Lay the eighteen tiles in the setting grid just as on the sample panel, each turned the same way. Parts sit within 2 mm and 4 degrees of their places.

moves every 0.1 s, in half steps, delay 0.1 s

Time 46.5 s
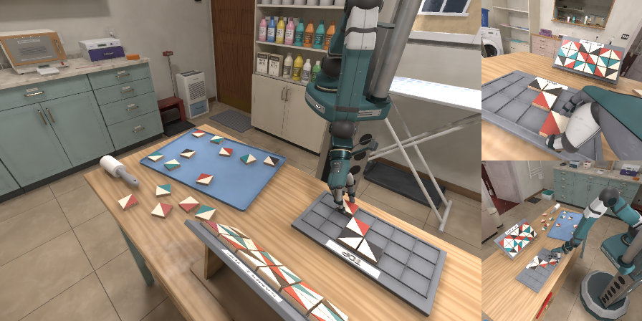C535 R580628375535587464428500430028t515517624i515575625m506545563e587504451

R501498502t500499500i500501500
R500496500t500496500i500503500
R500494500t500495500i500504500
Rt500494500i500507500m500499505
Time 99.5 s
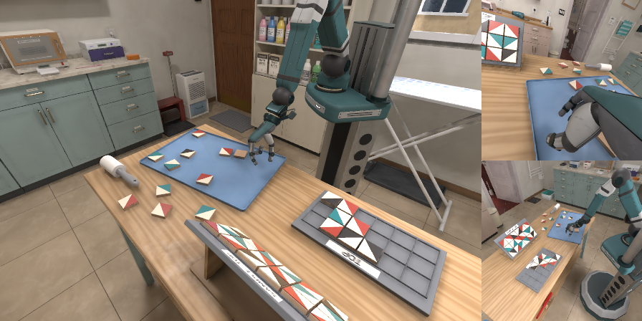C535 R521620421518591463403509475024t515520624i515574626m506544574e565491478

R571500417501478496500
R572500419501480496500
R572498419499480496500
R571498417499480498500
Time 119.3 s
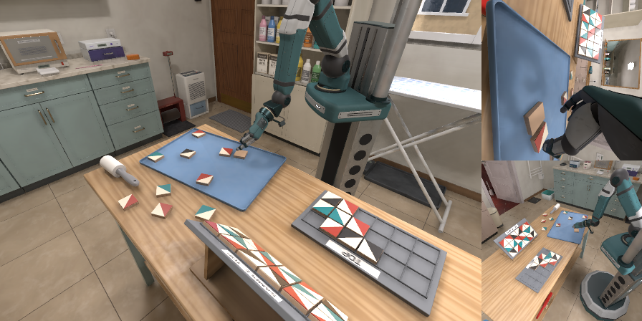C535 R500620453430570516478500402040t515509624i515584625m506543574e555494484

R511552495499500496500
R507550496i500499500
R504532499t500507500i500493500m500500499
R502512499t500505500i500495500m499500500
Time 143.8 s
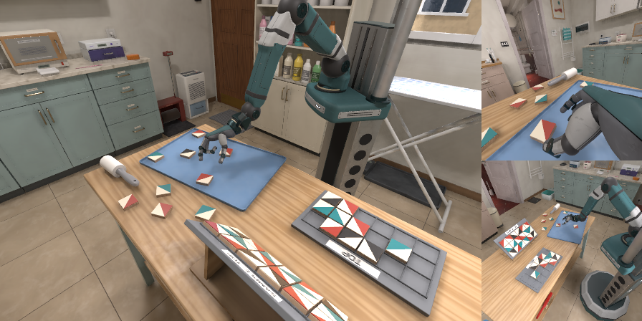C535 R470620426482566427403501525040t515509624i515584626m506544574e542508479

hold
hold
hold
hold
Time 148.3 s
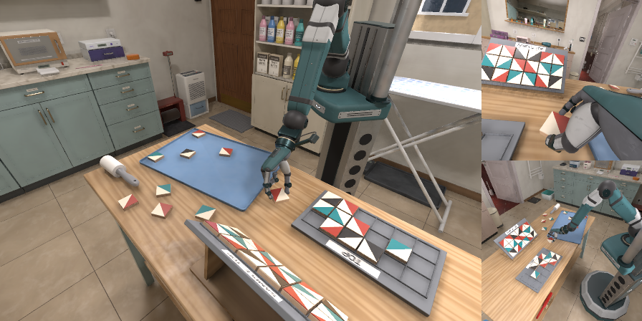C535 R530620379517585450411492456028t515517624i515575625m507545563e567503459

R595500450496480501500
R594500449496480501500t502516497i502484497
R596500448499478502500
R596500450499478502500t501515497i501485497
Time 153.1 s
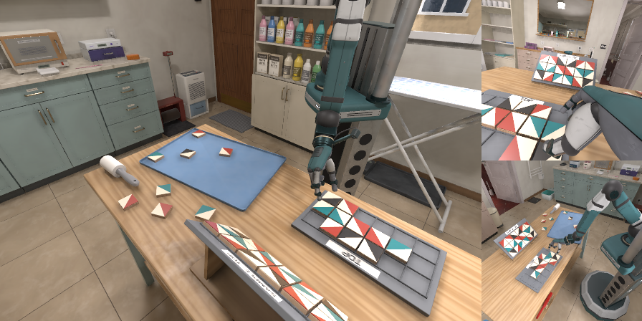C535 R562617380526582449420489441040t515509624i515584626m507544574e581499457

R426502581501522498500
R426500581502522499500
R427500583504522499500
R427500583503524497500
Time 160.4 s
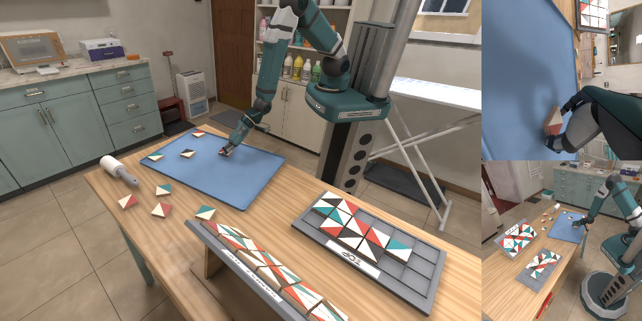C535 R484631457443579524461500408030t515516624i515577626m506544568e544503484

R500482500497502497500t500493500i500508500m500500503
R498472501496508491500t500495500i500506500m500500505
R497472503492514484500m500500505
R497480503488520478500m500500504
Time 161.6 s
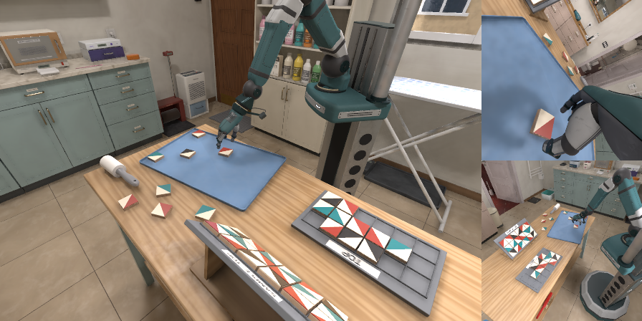C535 R483622458483597517427499431041t515509624i515585626m506544574e551494491

R499494511482532486500
R501494510482532488500
R501494510481532491500
R499496513481532491500
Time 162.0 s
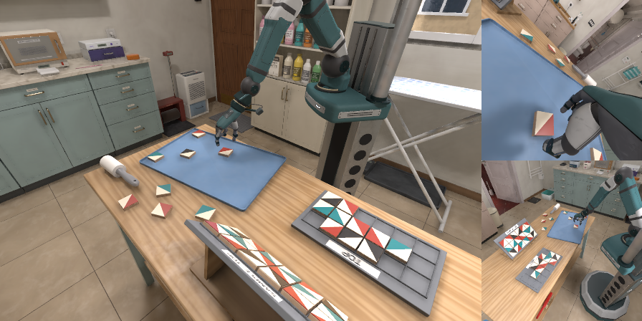C535 R484621460497600505412500453040t515509624i515585626m506544574e551493493

R499498513481532491500
R501498512480532493500
R503496512480532495500
R504498514480532495500
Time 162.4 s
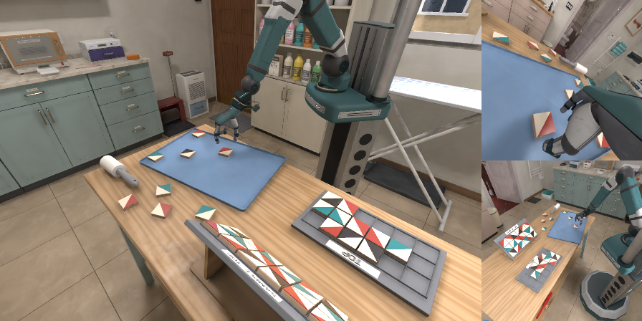C535 R484620462502600492404500472040t515509624i515585626m506544574e551492494

R502498514479532497500
R502500514477530498500
R506500515477530500500
R506500515477530500500
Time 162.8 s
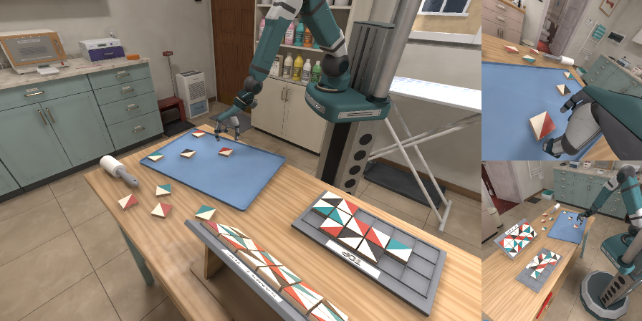C535 R485620464501597476400500495040t515509624i515585626m506544574e551492496

R506500515476530502500
R506502515474528505500
R506502515474528505500
R506504515472526505500
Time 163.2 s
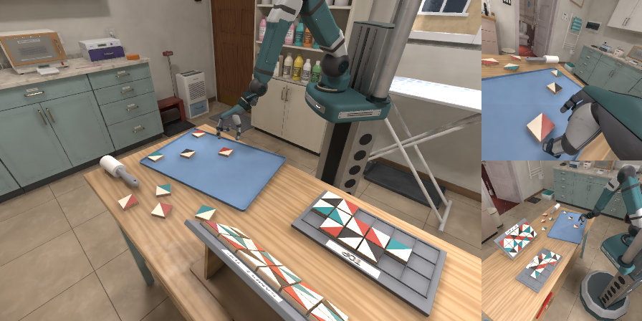C535 R486620466493591459401500517040t515509624i515585626m506544574e551492497

R508504516473526507500
R508504516471524510500
R508504514472522511500
R508506514474518511500
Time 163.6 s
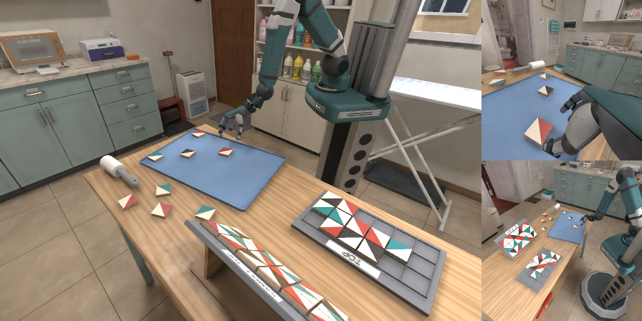C535 R487620469479580444407500535040t515509624i515585626m506544574e548494498

R504504509484512508500
hold
hold
hold
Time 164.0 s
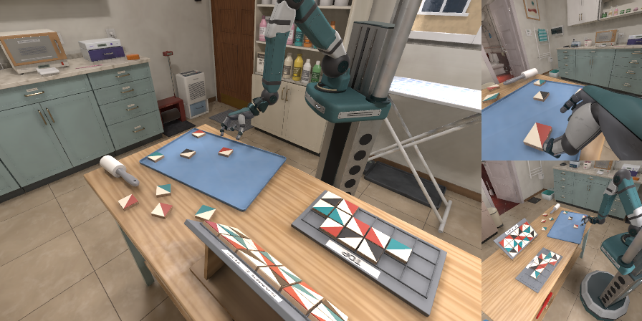C535 R488620470469571437410500544040t515509624i515585626m506544574e544498497

hold
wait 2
R494506483500496500500
R485514465502492499500
R477524452501490498500
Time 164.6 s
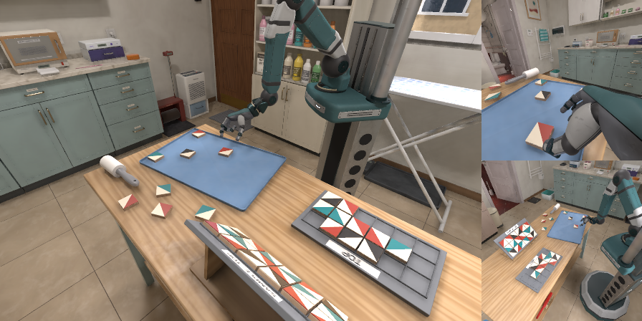C535 R487621468470571436409500542040t515509624i515585626m506544574e543499496

R477532452502490499500
R485540465502492499500
R493542481t500502500i500497500
R498528492t500508500i500492500m500500499
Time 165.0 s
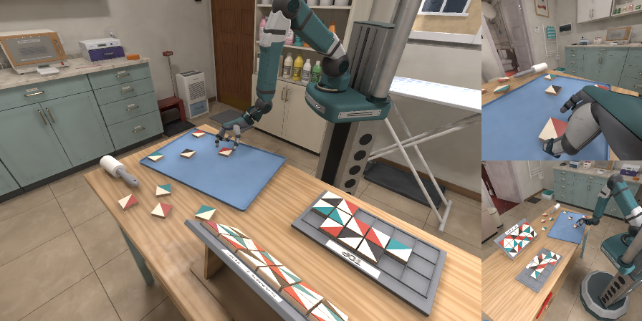C535 R483630459475572436407500536039t515510624i515584626m506544574e538507490

R499512498t500504500i500497500m500500501
Rt500504500i500495500
R501500502498502501500t500503500m500500501
Rt500509499i501488498m500500499
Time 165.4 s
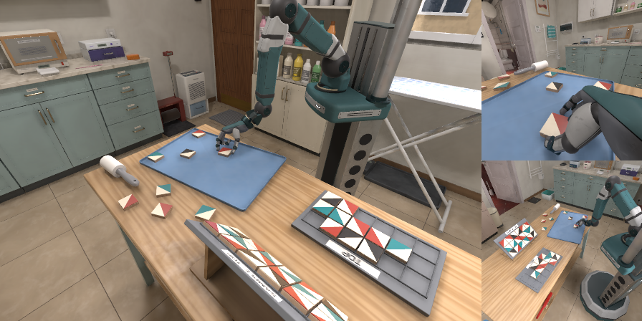C535 R483631459475572435407500537031t515515625i515578626m506543575e537509490

Rt501523495i502476494m500500497
R500500500t502526494i503474493
Rt501517497i502483497m500500497
R500500500502498499500t500508499i501491499m500500497
R499498498512494497500t500502500i501497500m500500497
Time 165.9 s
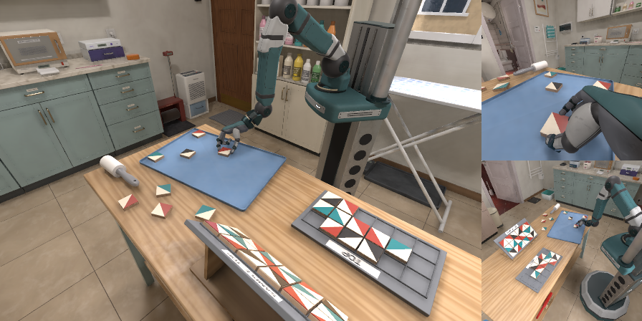C535 R483631459475572435407500537027t515518624i515575625m506544571e537509490

R497496497519488493500t500501500i501498500m500500497
R497496497525484491500t500501500m500500497
R497496497527480493500t500501500i500499500m500500499
R497496497527480493500t499501500m500500501
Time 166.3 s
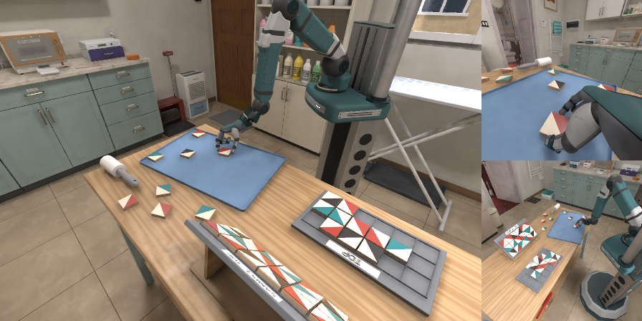C535 R483631459482580442404500530029t516516624i516576625m506544568e539505490

R497498497526478495500m500500502
R497498497526478495500t500504500i500497500
R497498497524478496500i500496500
R499498496522476498500t500505499
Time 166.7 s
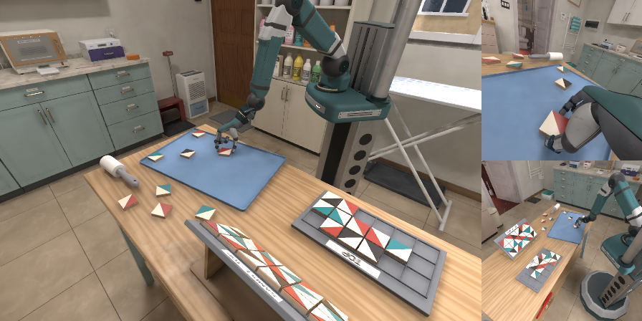C535 R482631458494590457401500514029t515515625i515576625m506544569e542502491

R499498496523474500500t500503499
R499498496523474500500
R499498496518478499500t500504499i501495499m500500501
R499498496510486499500t500511499i501489498
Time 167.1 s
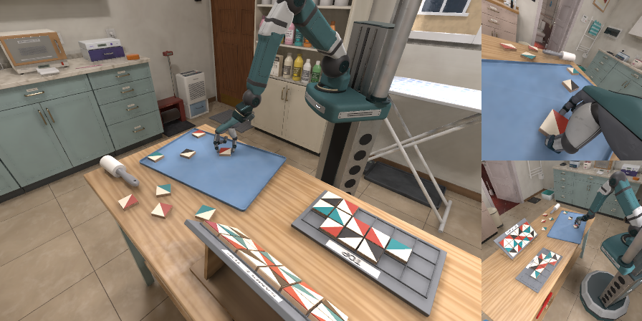C535 R482631458501597474400500494029t516516624i515576626m506544569e543500491

R499492498t501519497i502482496m500500498
R503470495500498500500t501525495i502477494m500500497
R509450487500498500500
R528448464499490498500t502522496i503478495m500500497
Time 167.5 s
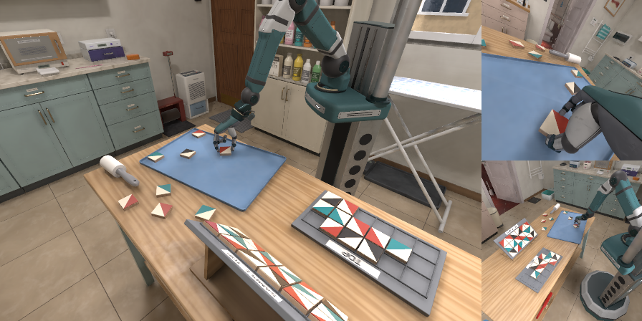C535 R482628458503597478401500489027t515517624i515575625m506544568e545499491

R546460438501484496500t502520496i503480496m500500497
R556478421501480496500t502518497i503482497m500500497
R561492416501480496500t501516497i501484497m500501498
R565498415501478496500t501514498i501486497m500501498
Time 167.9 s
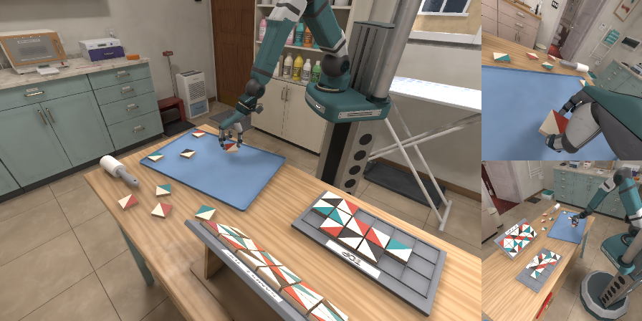C535 R491620447506597479402502479027t515517624i516575625m506544565e554493489

R564498413501478496500t501513498i500487497
R566500412501478496500t501511499i501489498
R566500412501480496500
R564500413501480496500
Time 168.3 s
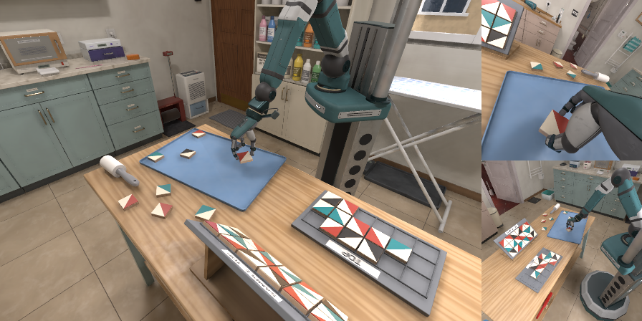C535 R504620429513597481407505464028t515517624i515575625m506545563e559492481

R564500413501480496500t501512498
R566500412501480496500
R566498412501480498500
R566498412499480498500
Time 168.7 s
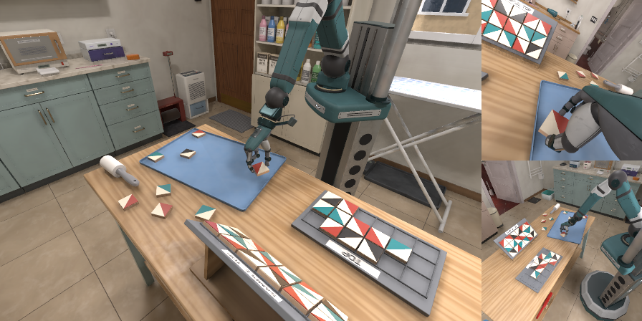C535 R517620412518597485413509451028t515517624i515575625m506545563e564494473

R566500414501480498500t501513498i501487498
R566500414501482496500t501514498
R566498414501482496500
R566498414501484498500t502513498
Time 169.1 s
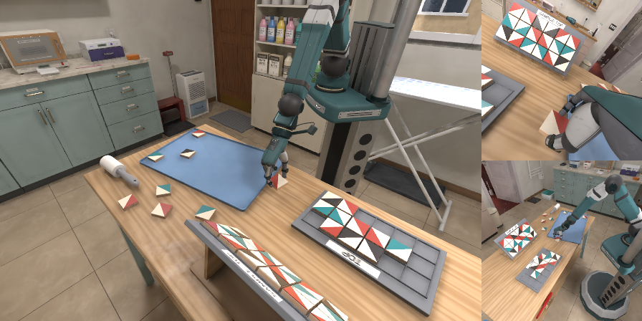C535 R531620394522597489422511439028t515517624i515575625m506545563e569497465

R566500414501484498500
R566502414501484498500
R564504419501486498500t501512498i502489498
R553510434501490498500t500511498i501489498
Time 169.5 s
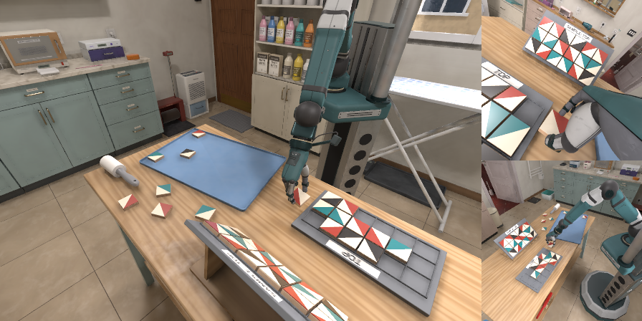C535 R546620373525597494431514429028t516517624i515575625m506545563e575504455

R539516453501492498500
R520512474t500512498i501488498
R508504492t501514498i502487498
Ri502486498
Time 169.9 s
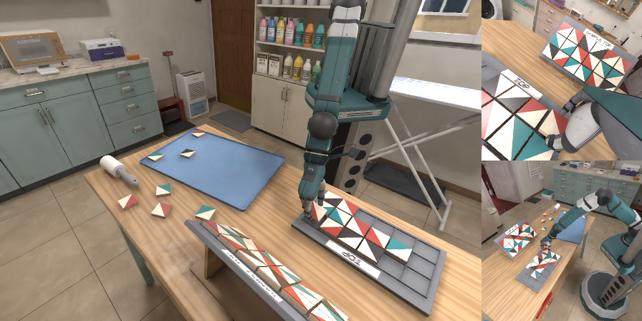C535 R552623365527596497435516426028t516517624i515575625m506545563e577508451

hold
R500500500
hold
Rt501512499i501488498
Rt501511499i501489498
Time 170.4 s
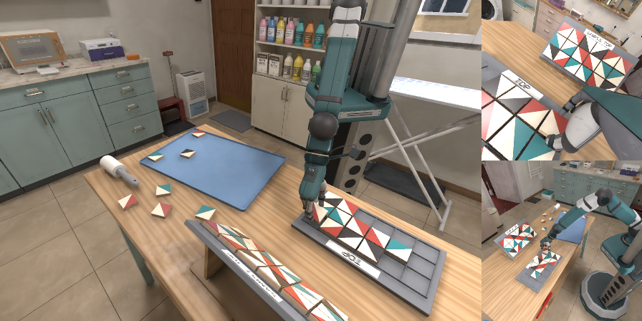C535 R553623365527596497435516426028t516517624i515575626m506545563e577508451

Ri501490498
Rt501509498i501491498
Rt500508499i500492499
R499504498t500510499i500491499
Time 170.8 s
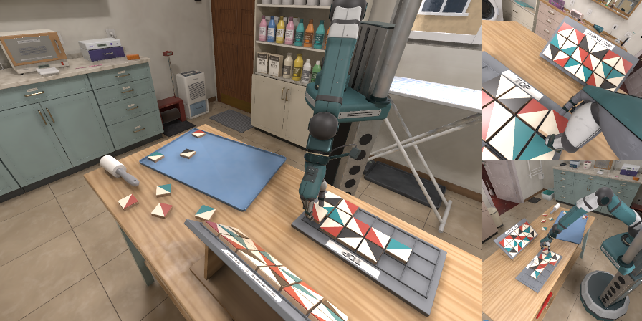C535 R553623365527596497435516426028t516517625i515575625m506545563e577508451

R499508496t501514498i501487498
R497512497t501516497i502485497
R498514501t501514498i502486498
R500514500t501512498i502488498
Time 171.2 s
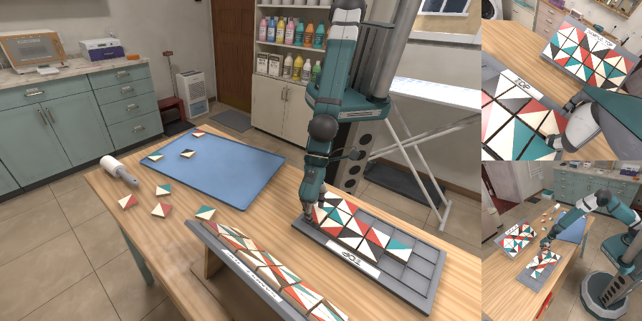C535 R552624364527596497435516426028t515517624i515575626m506545563e577509450

R500510500t500510498i501489498
R500506500i501490498
Rt500507499i500493499
Rt500503500i500498500
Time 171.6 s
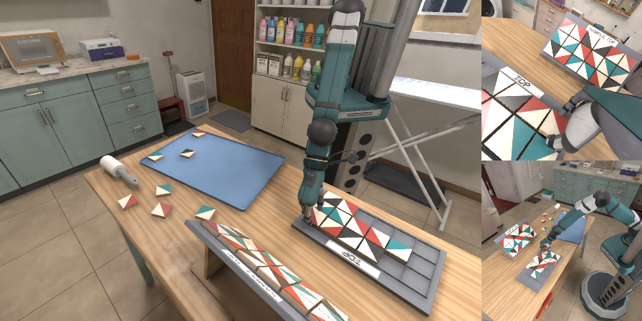C535 R552627364527596497435516426028t515517624i515575625m506545563e576510449

R501498502t500499500i500501500
R501496502t500497500i500503500
R500494500t501495500i501505500
R500496500t500494500i500507500m500499505
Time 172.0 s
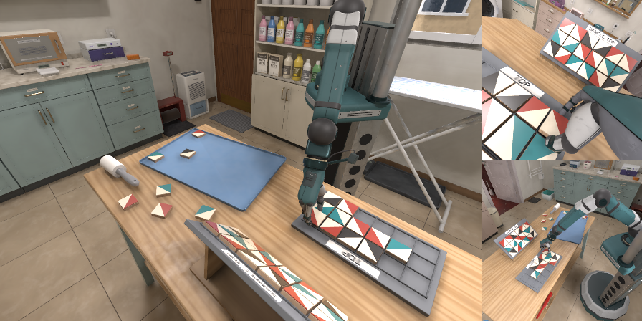C535 R552626364527596496435515426031t515515624i515577626m506545563e576510449

Rt500496500i500505500m500498507
Rm500498508
Rm500500506
R500494500t500499500i500501500m500501505
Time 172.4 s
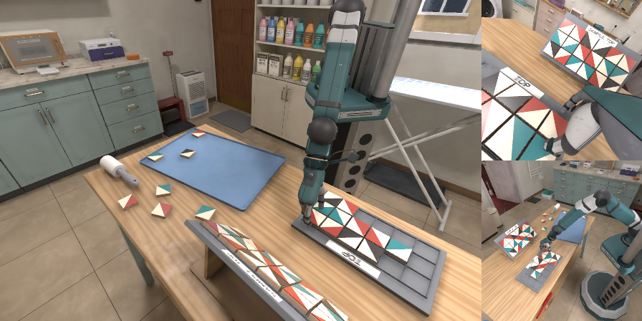C535 R552626364527596496435516426038t515510624i515583626m506542570e576510449

R499470502501498502500
R496446507501494504500i500501500
R476434527503490510500
R454440551504488514500
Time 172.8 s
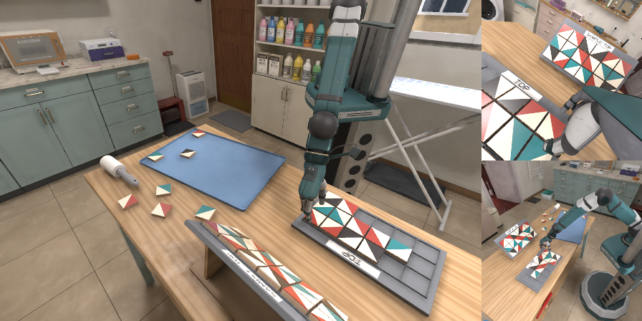C535 R551618366525597498437514424039t515509624i515584626m506544574e577504454

R437462568506488515500
R431484576506490515500
R428496579506492515500
R426500581506494515500
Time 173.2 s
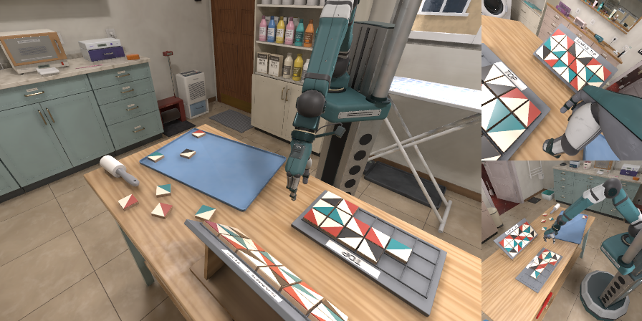C535 R538612380514599502442510420039t515509624i515584626m506544574e573497463

R425500584506496515500
R422500582504496515500
R424498582504496515500
R425500584506498515500
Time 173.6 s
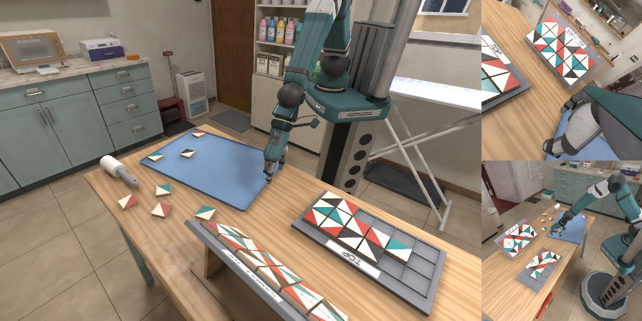C535 R524612395504600506443507418039t515509624i515584626m506544574e570494469

R423500584506500515500
R423500584504500515500
R425500584504502515500
R426500581504504515500
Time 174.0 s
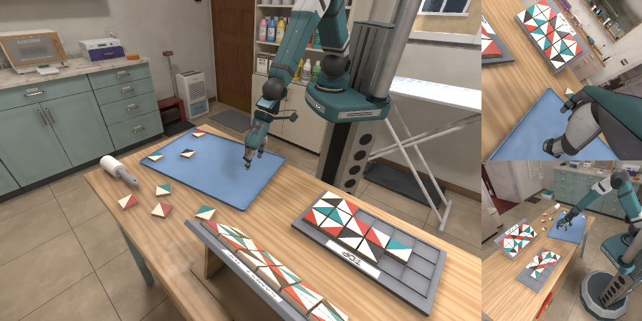C535 R506612415491599509443503418039t515509624i515584626m506544574e564491478

R436502571505504513500
R449504557504502509500
R470504535502502506500
hold
